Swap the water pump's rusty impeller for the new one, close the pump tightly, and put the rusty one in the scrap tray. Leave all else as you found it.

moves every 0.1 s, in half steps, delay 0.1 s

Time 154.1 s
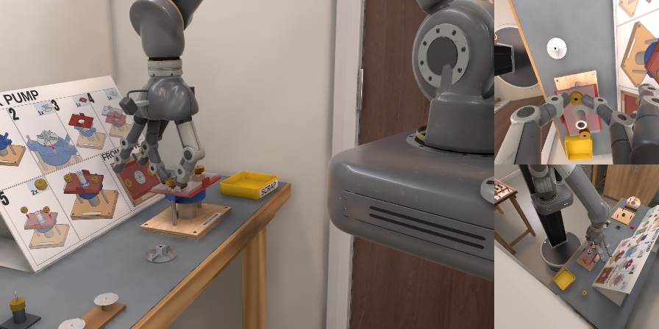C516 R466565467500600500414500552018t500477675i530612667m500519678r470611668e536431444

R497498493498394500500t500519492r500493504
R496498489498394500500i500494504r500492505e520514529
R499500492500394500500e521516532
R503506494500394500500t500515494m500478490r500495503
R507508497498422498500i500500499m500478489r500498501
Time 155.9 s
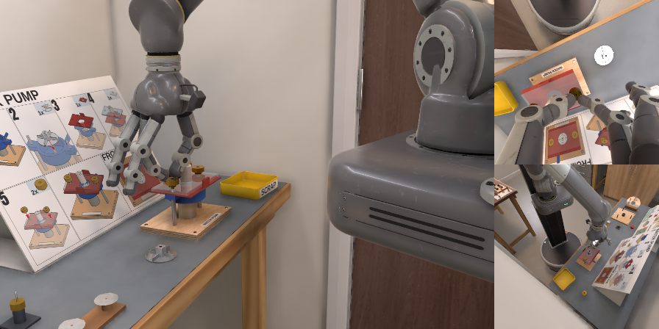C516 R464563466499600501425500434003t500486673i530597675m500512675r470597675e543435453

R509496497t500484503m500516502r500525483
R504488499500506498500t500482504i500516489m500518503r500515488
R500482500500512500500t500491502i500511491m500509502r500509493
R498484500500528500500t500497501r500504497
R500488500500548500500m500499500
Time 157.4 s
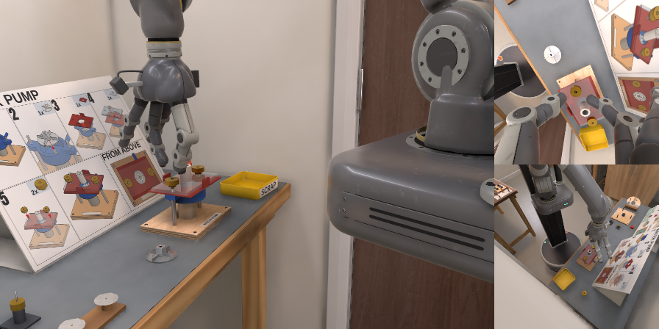C516 R465558467500600500451500587035t500470676i530625657m500528678r470625657e538428438

R502504500500566500500
R500508500500546500500
R500510500500526500500
R500510500500510500500
hold
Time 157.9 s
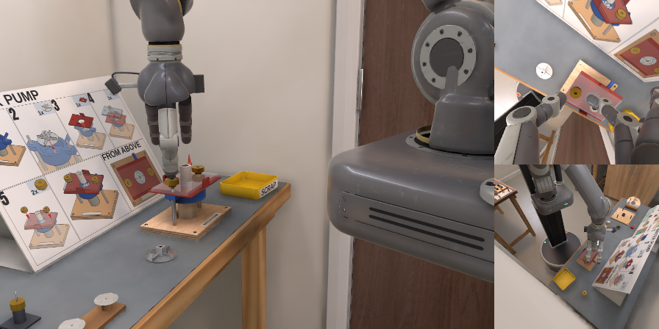C516 R466560467500600500488500599035t500470676i530625657m500528678r470625657e535428436

R500502500
hold
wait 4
R500502500502500500500t500502500m500499500
R500506500t500505499i500497503m500494499r500498501
R502510500t500501500i500500501m500499500r500499500
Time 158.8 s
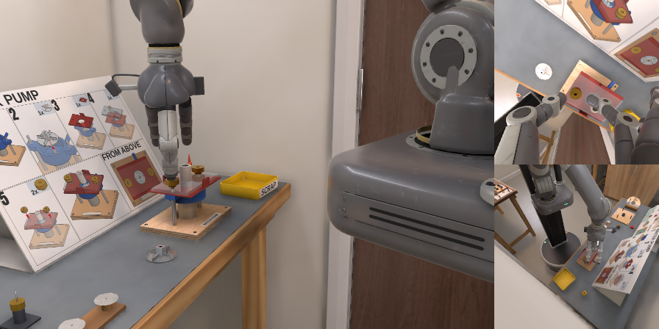C516 R465560467500600500487500599034t500470676i530625657m500528678r470625657e535428436

R502512500r500501499
R500514500t500499500i500501499m500501500e498506512
R498514500
R500514500
R500512500i500503497
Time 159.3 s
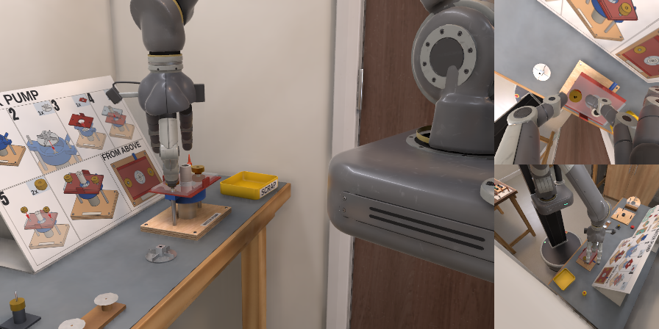C516 R466564467500600500487500599031t500471676i530623659m500526678r470625656e534429438

R500510500
R500506500
hold
hold
Rt500504500i500502498m500497500
Rt500505500m500496500
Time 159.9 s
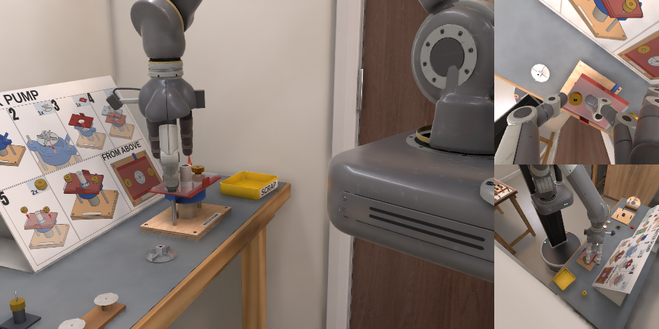C516 R466566467500600500487500599031t500471676i530622659m500526678r470625657e533430439

Rt500505500m500496500
Rt500501500m500496500
Rt500499500m500496501
Rm500496500
Rm500495500
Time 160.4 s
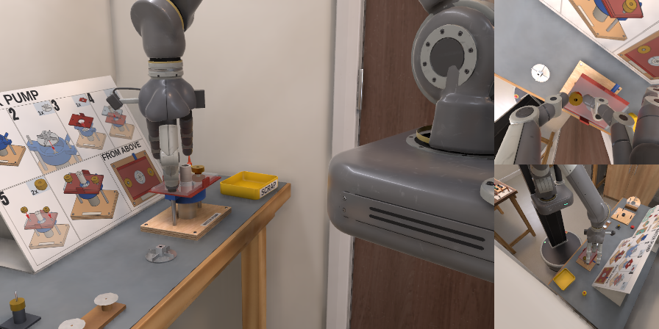C516 R466566467500600500487500599023t500473676i530621660m500520678r470625657e533430439

Rt500504499m500496499r500499501
Rt500509497i500500499m500490496r500495504
Rt500513495i500496503m500484493r500493506
Rt500513496i500493506m500484493r500493506
R500498500t500513496i500494505m500483493r500492506
Ri500495503r500492506
R500496500i500496503r500492506
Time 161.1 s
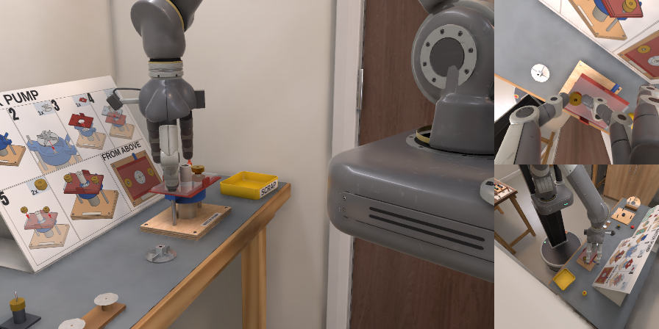C516 R466566467500600500487500599019t500475676i530613667m500518678r470617664e533430439

R500494500i500498501r500492505
R500492500i500501499r500492505
Rr500493504
R500492500500500500500i500497502r500492504
Ri500495503
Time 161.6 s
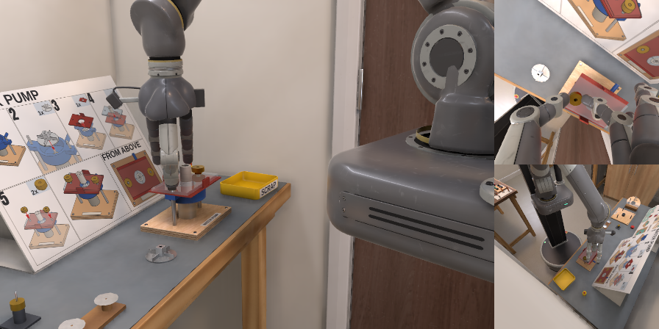C516 R466565467500600501487499599019t500476676i530608670m500518678r470604672e534429438

Rr500495503
Ri500498501r500495502
Ri500498501
hold
hold
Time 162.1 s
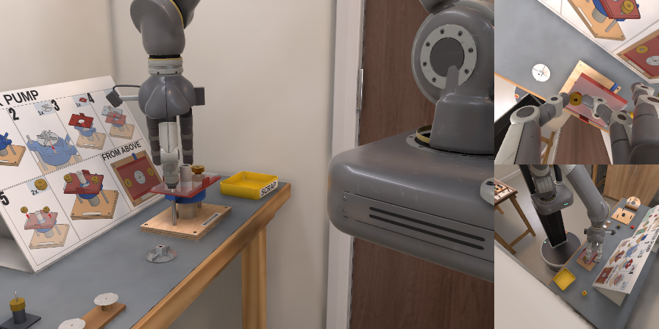C516 R466565467500600500488500599019t500476676i530602673m500518678r470595676e534429438

Ri500498501
R500496500
R500492500
R500488500500498500500
R496484497500490500500i500498501
R493482495500478500500
R485482492500456500500
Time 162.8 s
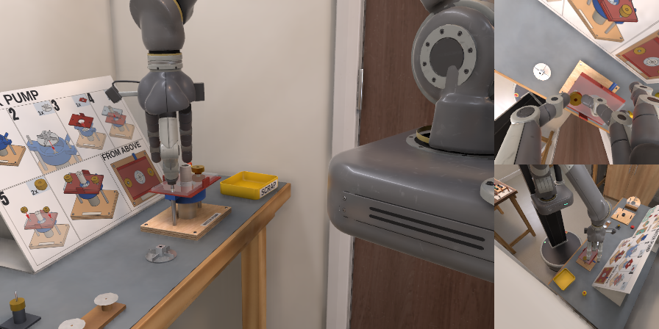C516 R465562466500600501484499599018t500476676i530600674m500518678r470595676e534428437

R478482488500434500500
R470484485500418498500
R466488483500406498500
R467494481498402500500e496516528
R467496481498402500500e495518530
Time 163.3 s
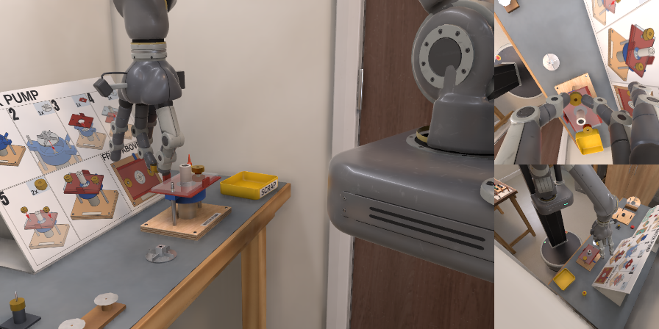C516 R459558463500600501427500569018t500476676i530599675m500518678r470595676e534430440

R466498483500402500500e492520527
R465500480500402500500e488522526
R467508481500402500500e485526528
R468520483500402500500e481532529
R470544483500402500500e472542536
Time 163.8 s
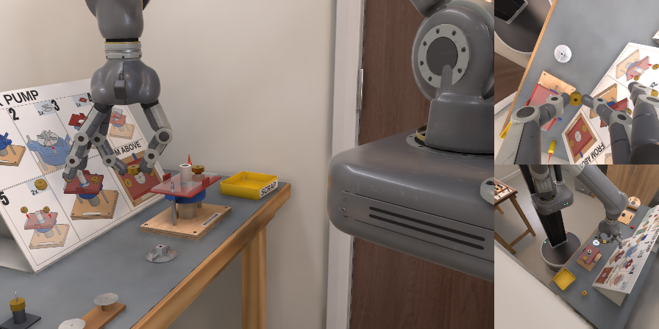C516 R448559457500600500404500472018t500476676i530599675m500518678r470595676e531438449

R472564485500402500500e466550539
R476584486500406500500e461558541
R478592486502412502500e460564538
R481582489502426502500
R487564492500446502500
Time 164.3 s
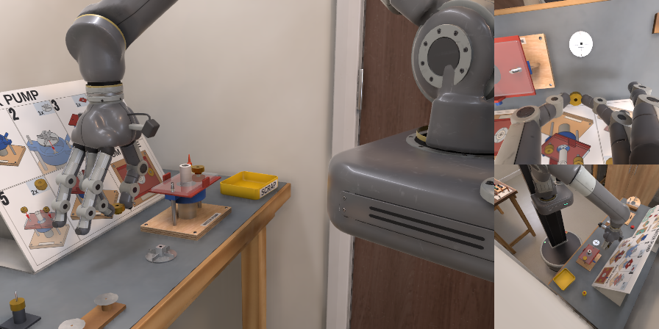C516 R442577454501600500455500411018t500476676i530599675m500518678r470595676e522450458

R494544497500470500500
R498526500502486500500
R498512498
R500504500
hold
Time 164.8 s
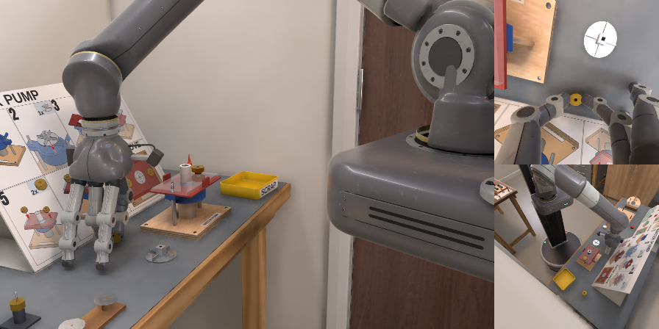C516 R440588452500600501482501402018t500476676i530599675m500518678r470595676e517458461

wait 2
Rt500508497i500499500m500487495
Rt500503499m500496498
Rt500499500i500501500m500501500
Rt500498500i500501500m500502500
Rt500496500m500503500
R500496498t500496500m500504500
R500488498t500493500i500512492m500508500r500514493
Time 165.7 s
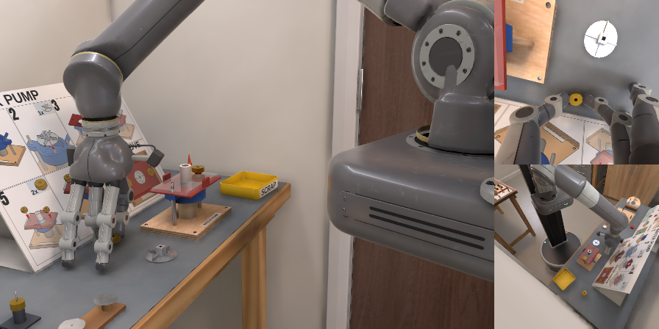C516 R440588453500600501481501402023t500474676i530599675m500521678r470595676e517458461

R502482500t500496500i500514491m500506500r500520489
R504474503500510500500t500499500i500515490r500520488
R507462507498526500500i500515489r500516489
R512446512500548500500i500512491r500511491
R518434517500568500500
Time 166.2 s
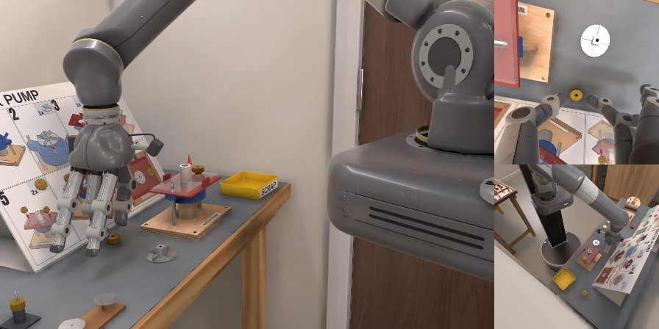C516 R441582453500600500472500404035t500469676i530616664m500528678r470617663e520454460

R521422521500586500500r500504497
R522416526500596500500i500501499e541446470
R526418528498600500500i500501499
R531428533498602500500
R538446542500600500500
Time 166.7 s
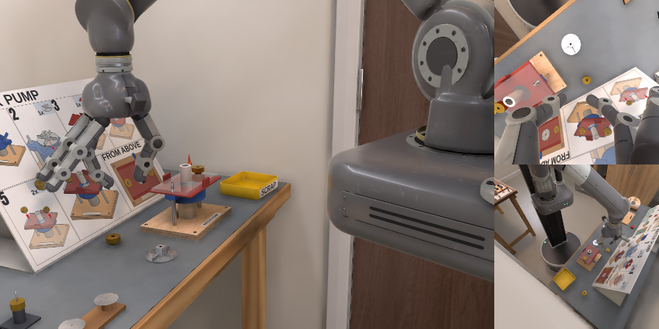C516 R446561459500600501411500455034t500470676i530624658m500528678r470625657e530439452

R547464552500600500500
R558482560498600500500
R563494564498600500500
R564498569500600500500
R564500569500600500500e523490495
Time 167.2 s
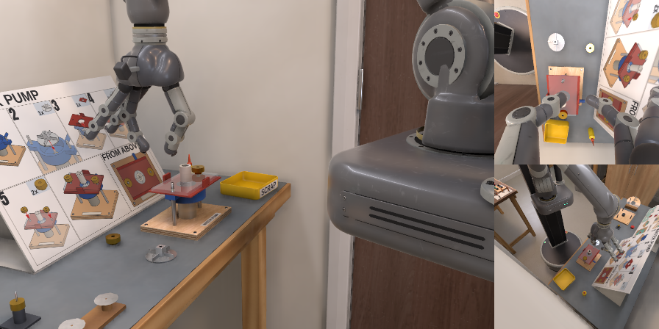C516 R462552476500600500418499557034t500470676i530625657m500528678r470625657e540429443

R558510560500594500500e516496502
R547518550500584500500
R530524531500566500500
R518526517500544500500
R509520509500522498500
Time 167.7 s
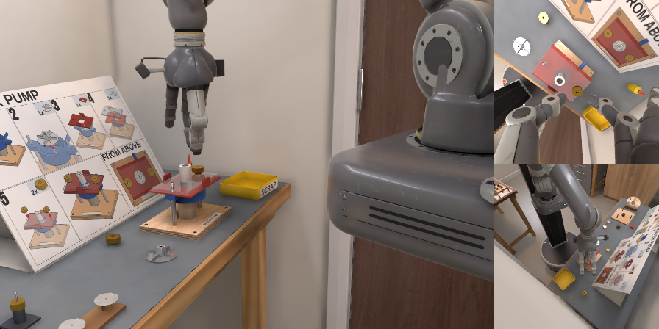C516 R474555489500600500477500597034t500470676i530625657m500528678r470625657e542429444

R503512505502508498500
R500506500
hold
hold
hold
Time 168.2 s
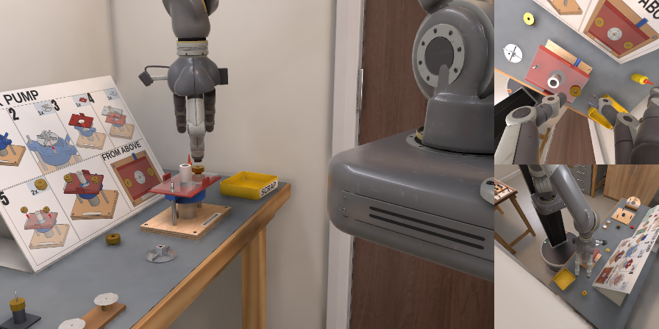C516 R475558490500600501488499599034t500470676i530625657m500528678r470625657e540430445

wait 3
R500504500498500502500t500502500i500499500m500497500
R500510500t500505499i500497503m500492498r500497503
R500518500t500502499i500500499m500497499r500499500
R498522498t500500501m500501500r500501499
R498520498t500498500m500504501r500502498
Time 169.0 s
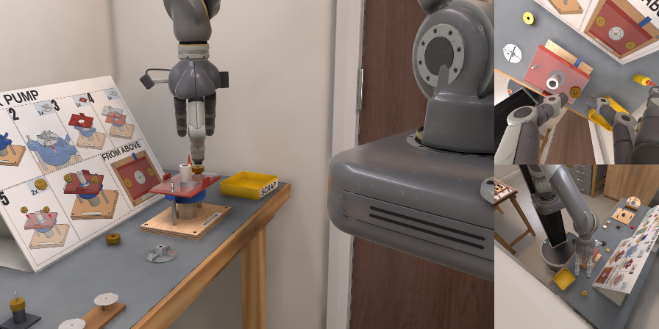C516 R475561490500600500488500599027t500473675i530623658m500523677r470622659e540431446

R500518500
R500516500t500499500i500503497
R500512500i500503497
R500508500i500503497
R502506500i500506494
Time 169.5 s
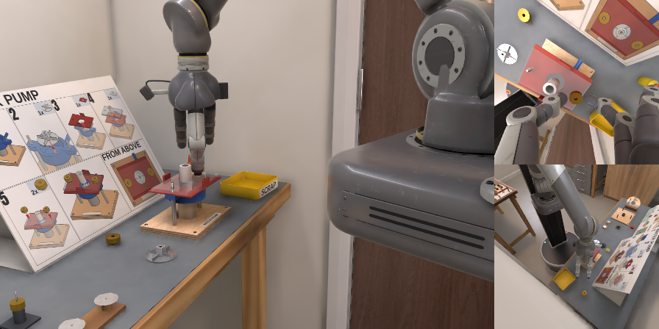C516 R475565490500600500488500599032t500471676i530618662m500526678r470625657e538433448

hold
R500500500
hold
hold
R500500500500498500500t500504500m500496500
hold
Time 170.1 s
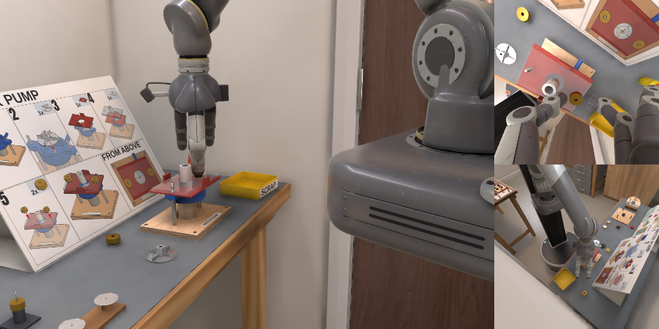C516 R475566489500600500488500599032t500471676i530619662m500526678r470625657e538433448

Rt500505500m500496500
R500500500500498500500t500504500m500496500
R500500500500496500500t500504500m500496500
R500500500500486500500t500499500m500496500
R500500502500448500500t500501500m500499500
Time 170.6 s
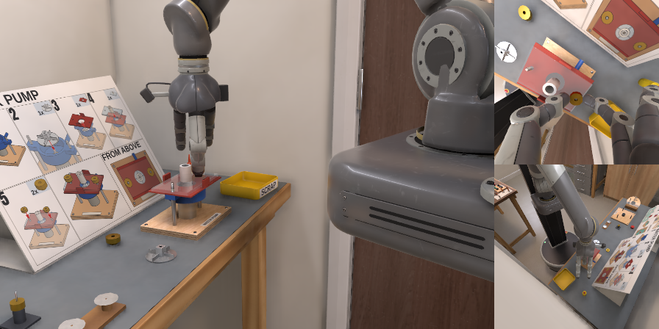C516 R475566489500600500484500599022t500476676i530619662m500521678r470625657e538433448

R500500500500410500500t500505499i500504496m500494498r500498502e523510524
R500500500500396500500t500510497i500501499m500488496r500493506
R500500500500394500500t500513495i500497503m500484493
R500500500500394500500t500512496i500495504r500492506
R500500500500394500500t500513496i500494504m500484494r500492506
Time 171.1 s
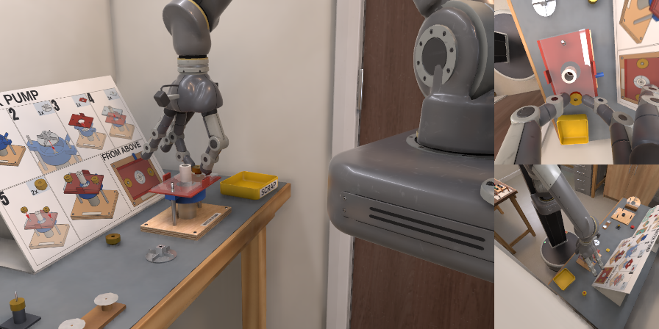C516 R475566489500600500414500551019t500477676i530616665m500519677r470619662e543435453

R500500502500396500500t500512496i500494504r500492506
R500500502500396500500i500495503r500492505e524516526
R500500500500394500500i500493504r500492505
R500500502500396502500i500493504r500492505
R498500502500424502500i500493504m500483494r500492505
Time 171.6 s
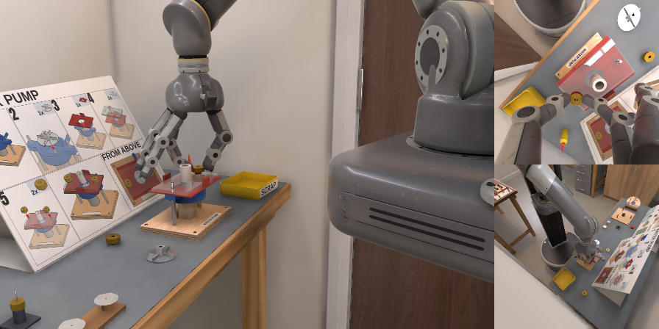C516 R475566489500600500411500455019t500477676i530606671m500519678r470607670e549439460

R498500502500466500500i500494503r500492504
hold
Ri500496502
Ri500496502r500496501
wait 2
Rt500508498m500488496
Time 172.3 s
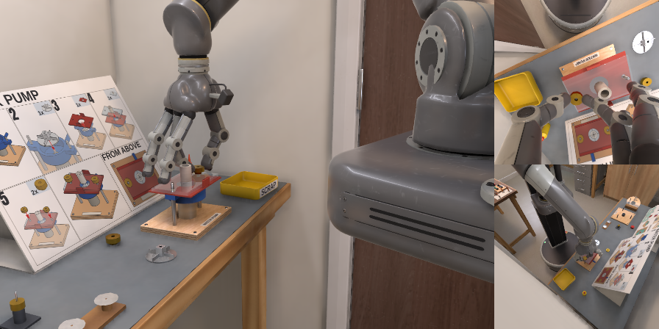C516 R475566489500600499425500434019t500477676i530596676m500520678r470594676e551440462

R498500502500508500500t500502499i500501500m500496499r500501500
R498500502500538500500t500499500m500501500
R498500502500572500500t500498500m500502500
R498500500500594500500t500497500m500503500e484488483
R500500498500602500500t500497500m500503500
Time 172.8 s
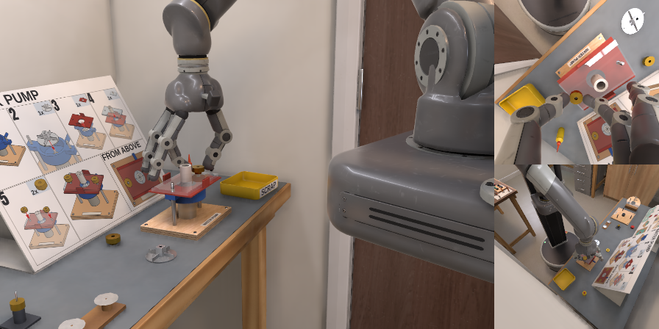C516 R475566489500600500406500466023t500475676i530597676m500522678r470595676e549439460

R502500498500602500500
R498500502500592500500i500502499m500502500r500502499
R491500507500554500500i500513492r500515492
R486498514500518500500i500519488m500501500r500520489
R486500522i500517488r500519489
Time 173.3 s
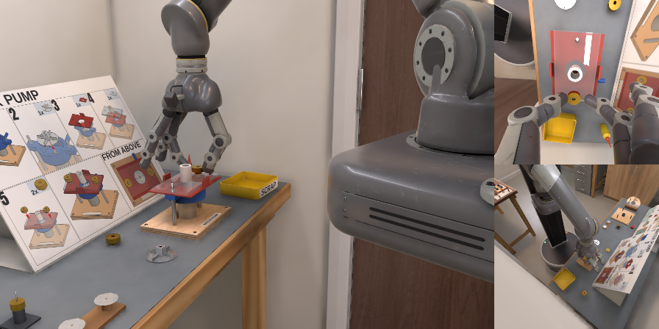C516 R474566490500600500408500538030t500471676i530604672m500525678r470603672e544436455

R489500531i500510493r500510493
R491502535t500507499
R498500528t500509498
R537500498t500509498
R573500471e548468479
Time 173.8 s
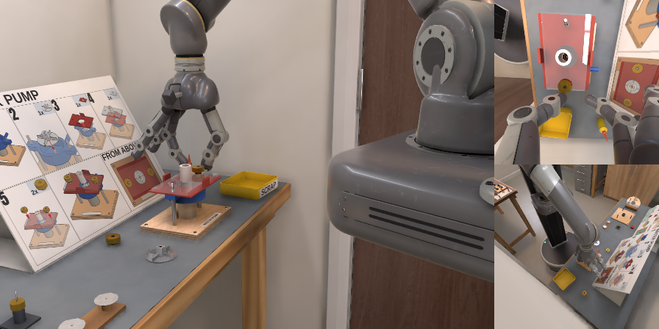C516 R473566497500600499408500538029t500472676i530618662m500525678r470617663e543439458

R551498470t500500499i500503498r500503497
R503498480t500498500i500505496r500505496
R472502484t500497501i500505496r500506495
R471500477m500501500r500504497
R481500469m500501500
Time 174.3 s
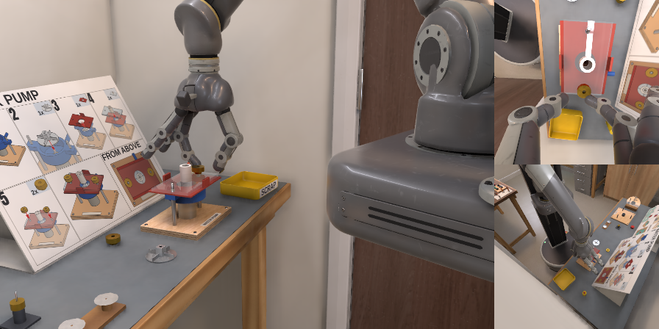C516 R479566491499600500408499539030t500473676i530623659m500527678r470623659e548435455

R489500464
R495500467m500495499
R492500472m500494499
R468500495m500494499
R449500518m500498500
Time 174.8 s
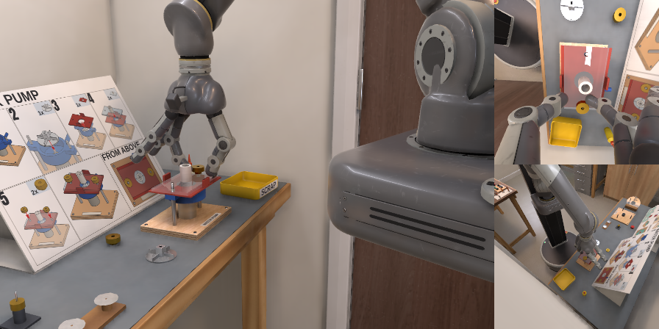C516 R474566483500600500408500538029t500472676i530623658m500525678r470624658e544434453

R468502525i500501499m500501500
R500500524r500501499
R518498527m500501500
R519500535t500502499i500502498
R508500538t500504499
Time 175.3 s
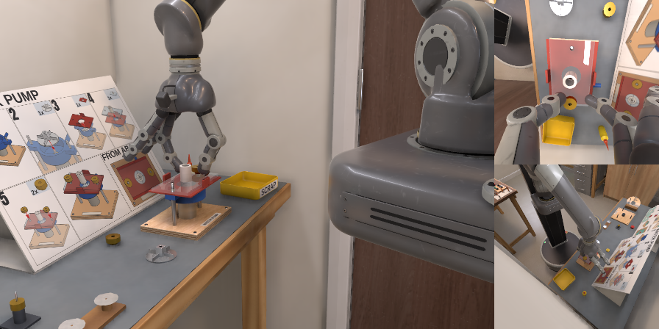C516 R472566490500600499408500539035t500467677i530623659m500525678r470625657e543437456

R498500538t500507498
R492500535t500509498
R498500526t500510498
R537500498t500509498
R573500473t500506498
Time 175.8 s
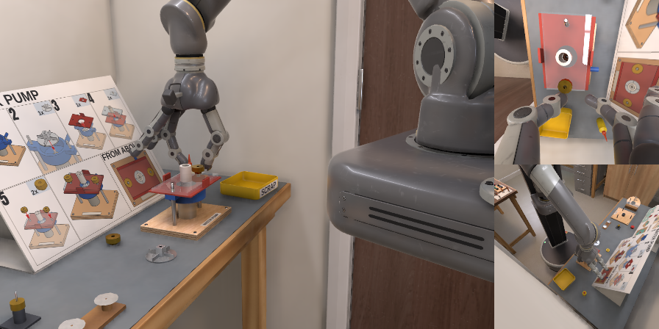C516 R475567496500600499408500538028t500474675i530623659m500525678r470625657e545438457

R551498470t500499500
R503498478t500497501
R474502484e491504503
R471500479
R481500469
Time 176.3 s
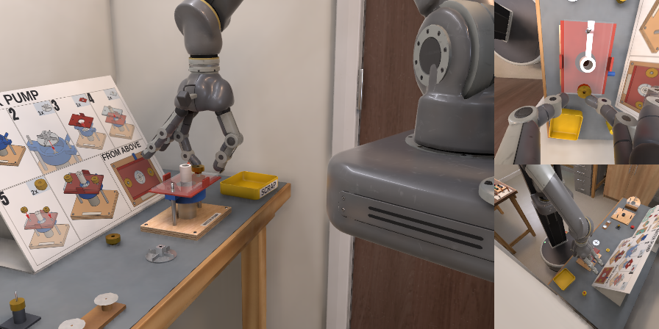C516 R478566490499600500408500539031t500473676i530623659m500528679r470625657e547435454

R487500464t500499500
R495500465m500495499
R494500473m500494499
R468500495m500495499
R447500518
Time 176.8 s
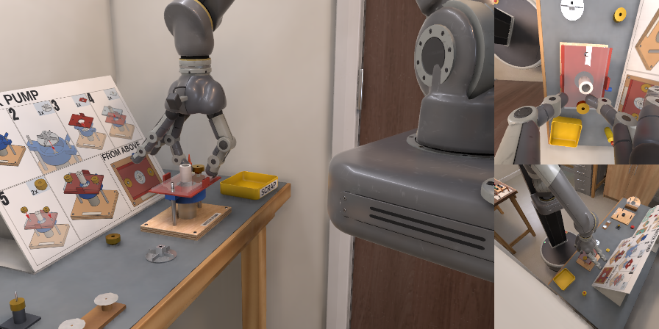C516 R474566483499600500408500538029t500472676i530623659m500525678r470625657e544434453

R468502525m500501500
R500500524
R518498527
R519500535
R508500540t500504499
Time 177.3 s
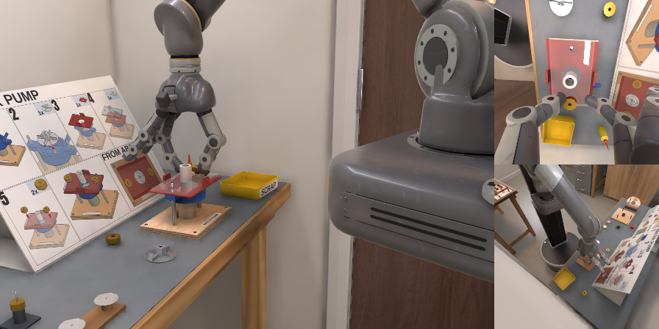C516 R472566489500600499408500539035t500467677i530623659m500525678r470625657e543437456

R498500538t500507499
R491500535t500509498
R498500526t500510498
R537500498t500509498
R575500473t500506499
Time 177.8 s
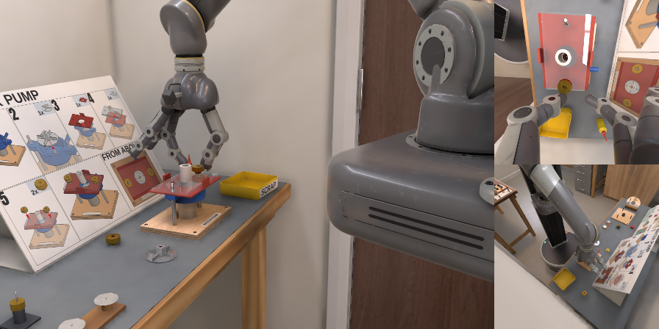C516 R475567496500600499408500538028t500474675i530623659m500526678r470625657e545438458

R561498475t500499500
R522498491t500497501
R500502500
hold
R500498498
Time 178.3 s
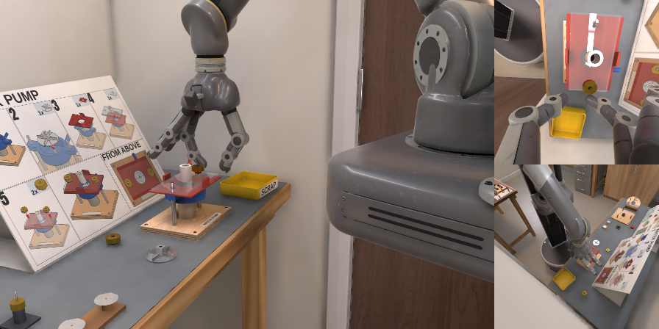C516 R483566493500600500408500538029t500473676i530623659m500526678r470625657e549434454

R489498494t500499500
R479500489e493506505
R476500484
R475500478
R481500469
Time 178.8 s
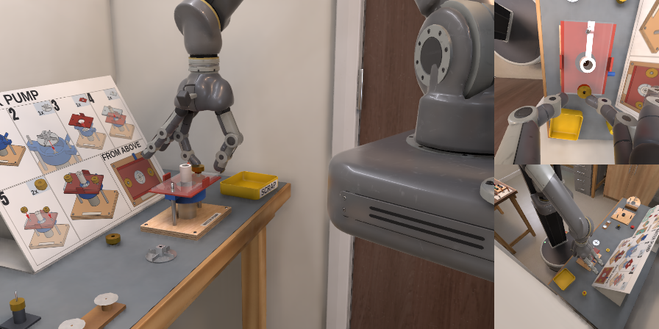C516 R479566491500600500408500539031t500472676i530623659m500527678r470625657e548435455

R489500464
R497500465m500496499
R494500473m500494499
R470500495
R449500516m500498500
